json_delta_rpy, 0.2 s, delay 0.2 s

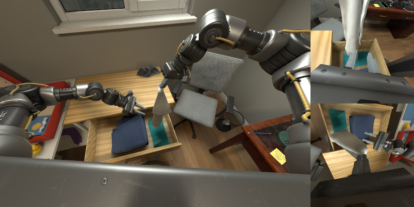R 504 -14 515, -3 48 -88, -47 77 43, 4. L 460 98 329, -4 -80 -59, -100 6 0, 31. Base. Head 3 54. Camera 123 4 889, 58 3 -81, 5 -100 0

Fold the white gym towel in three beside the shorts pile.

{"right": {"grip": 0.01}, "left": {"position": {"x": -1.8, "y": -9.2, "z": -1.9}, "rotation": {"roll": -0.1, "pitch": -0.2, "yaw": 0.2}}}
